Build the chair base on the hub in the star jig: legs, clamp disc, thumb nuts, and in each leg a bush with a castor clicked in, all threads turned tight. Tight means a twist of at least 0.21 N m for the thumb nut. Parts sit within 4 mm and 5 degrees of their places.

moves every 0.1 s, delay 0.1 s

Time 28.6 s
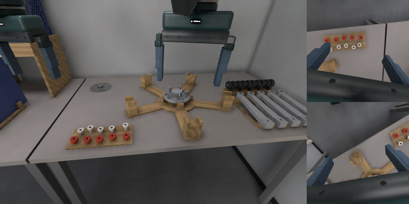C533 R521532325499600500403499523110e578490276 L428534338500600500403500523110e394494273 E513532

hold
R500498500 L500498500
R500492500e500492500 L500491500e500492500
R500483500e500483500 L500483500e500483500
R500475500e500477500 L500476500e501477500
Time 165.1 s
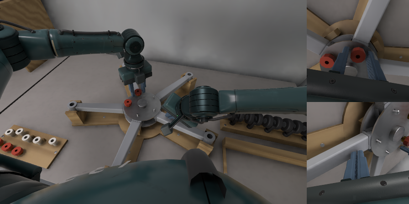C549 R517608331474585546420455540002e602543288 L487606357500600500582500558037e420540325 E515549

L500502502500437501500
R501516499 L500501502500438500500
L500501501500437500500
L500501501499437500500e500498500
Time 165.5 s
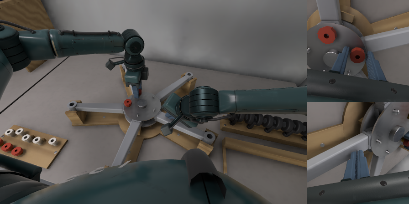C549 R517608331474585546420455540002e602543288 L487606357500600500506500600037e420540325 E515549

L500501501499437500500
L500501501499438501500
L500502501499438501500
L500501502500437500500e500500500
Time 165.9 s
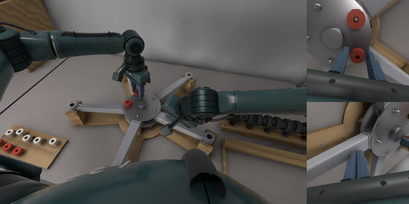C549 R517609331474585546420455540002e602544288 L487607357499600499426500567037e421541325 E515549

L500501501500436500500
L500501501500438500500
L500502501499438501500e500500500
L500502501499437501500
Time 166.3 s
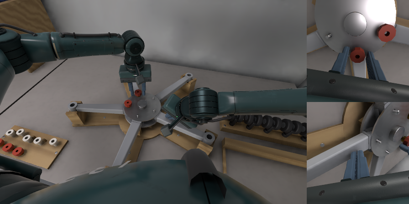C549 R517609331474585546420455540002e602544288 L487607357500600500401500484037e420542325 E515549

L500501502500437500500
L500501501500437500500
L499501501500436500500e500501500
L500501501499437500500
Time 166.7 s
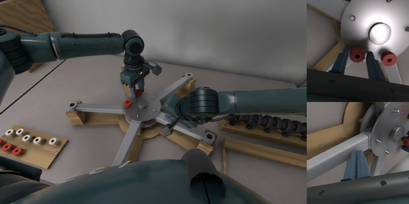C549 R517609331474585546420455540002e602544288 L487607357500600499451499413037e420542325 E515549

L500501502500446500484
L500502502500487500500e502499501
L500502501500532500500
L500502501500558500500
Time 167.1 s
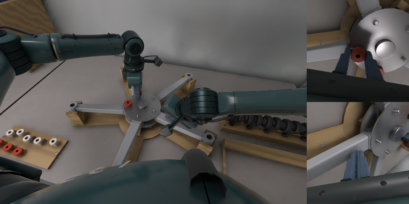C549 R517609331474585546420455540002e602544288 L487608357500600500493500400029e420543324 E515549

L500502501500562500500e502499501
L500502500500563500500
L500502500500563500500
L500502500500563500500e500499500
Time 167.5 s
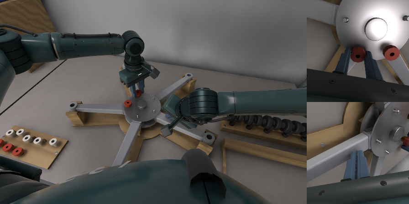C549 R517609330474585546420455540002e602544288 L487608357500600500419499441029e420542325 E515549

L499502500500564500500
L499502500499563500500
L499502500499563500500e500499500
L499502500499563499500
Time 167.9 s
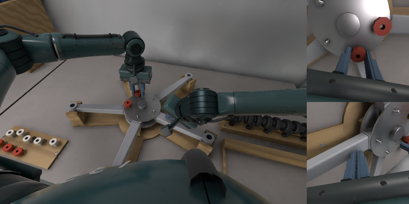C549 R517609330474585546420455540002e602544288 L487608357499600500404499527029e421542325 E515549

L499502500499564499500
L498502500500563500500e499498500
L498502500500562500500
L498502500499562500500
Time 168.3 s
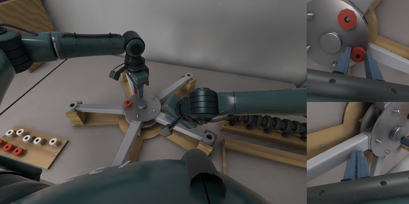C549 R517609331474585546420454540002e602544288 L487607357500600500461499592029e421541325 E515549

L498502501499563500500e500500500
L498502501500563500500
L498502501500563500500e500498500
L498502501500563500500
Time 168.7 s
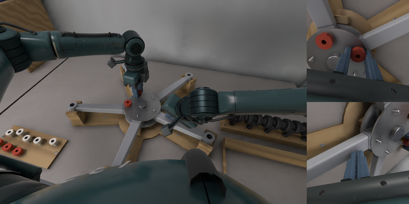C549 R517609331474585546420454540002e602544288 L487607357500600500548500588029e421541325 E515549

L498502501500564500500
L498502502500563500500e499498500
L498502502500563499500
L499502502500564499500
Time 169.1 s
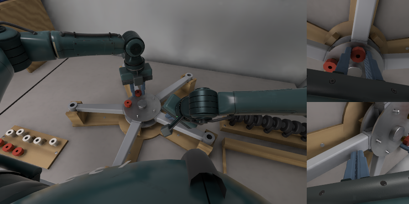C549 R517608331474585546420454540002e602544289 L487607357500600500598500518029e421540325 E515549

L499502502500563499500
L499502502500563499500e500498500
L499502502500559499500
L500502502500538499500
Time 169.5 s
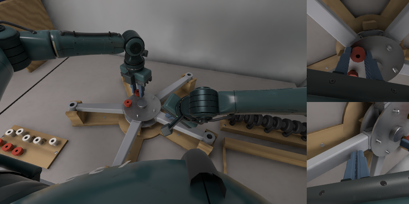C549 R517609331474585546420455540002e602544288 L487608357499600500576500434029e421540325 E515549

L500502502500516499500
hold
hold
L500502501499477500510
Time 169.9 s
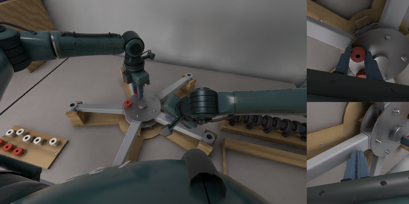C549 R517609331474585546420455540002e602544289 L487608357500600500558500418029e421540325 E515549

L500502501499454500508
L500502502500442500500e500500500
L500501502500442500500
L500500501500441500500
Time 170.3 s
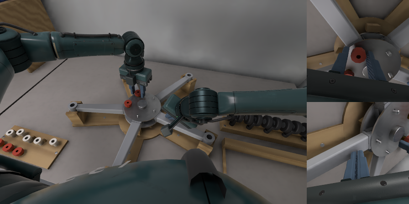C549 R517609330474585546420455540002e602544288 L487608357500600500595500468037e421541325 E515549

L500501501500442500500e500500500
L500501501500442500500
L500501502499441500500e502499501
L500502501499441500500
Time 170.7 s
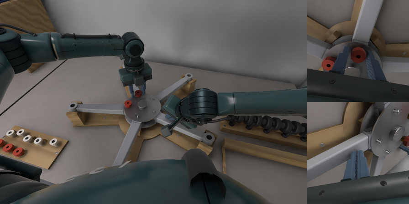C549 R517610331474585546420455540002e602545288 L487608357500600500588500548037e420541325 E515549

L500501502499441501500
L500501501499442501500e502499501
L500501501500441501500
L500502501500442500500
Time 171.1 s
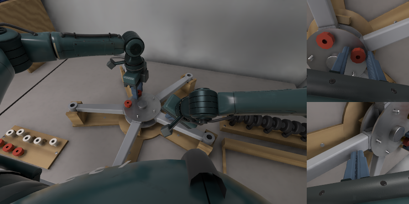C549 R517609331474585546420455540002e602544288 L487608357499600500523501597037e421541325 E515549

L500501501500442500500
L500501502500442500500e500500500
L500501502499442500500
L500502501499442500500e502499501
